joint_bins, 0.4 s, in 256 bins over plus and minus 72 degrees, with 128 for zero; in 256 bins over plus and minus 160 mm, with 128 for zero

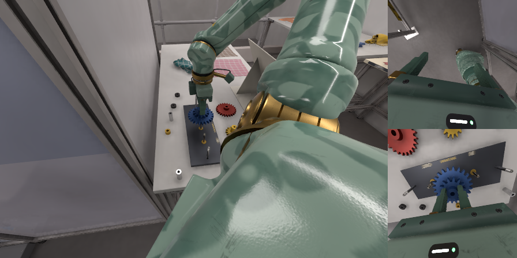R joints 15 132 -36 130 -81 55 -35, 290 -459 979, -1 -1 -100, -57 82 0, 25. L joints -6 132 4 115 145 -73 44, 409 388 1051, 0 -1 -100, 0 -100 1, 110. Torso joints 301. Base. Head -62 48. Camera 118 -70 1335, 31 -59 -74, -88 -47 0

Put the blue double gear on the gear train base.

127 127 128 128 127 127 130 23 128 128 128 128 128 128 128 255 128 128 128 128 128 128
